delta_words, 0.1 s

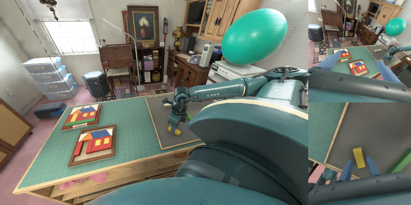R 111 449 345, 0 100 0, 54 0 84, 41. L -438 109 103, 33 33 88, 94 -8 -33, 110. Base. Head -43 39. Camera 1355, 0 63 78, 100 0 0

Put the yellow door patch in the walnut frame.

R down 12 tipaway 0 L right 0 B500500500
